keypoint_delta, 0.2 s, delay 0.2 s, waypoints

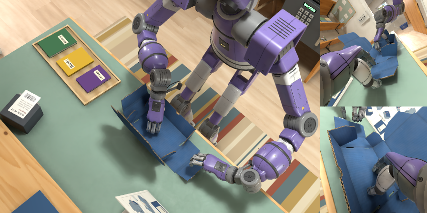R 92 1415 724, 0 100 0, -14 0 -99, 50, tips 12 14 124, 20 79 125, 4 79 125, -13 81 122. L 264 1380 532, -40 88 24, 77 47 -44, 51, tips 16 -14 125, 21 -80 126, 4 -80 125, -12 -80 122. Base. Camera 2167, 6 87 50, 100 -7 0

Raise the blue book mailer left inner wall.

R501513503499499496500499505t503501500i500499501m500500501r500499500 L485519517502502498496497503t500500500i500500500m500501500r500500500 B500500500
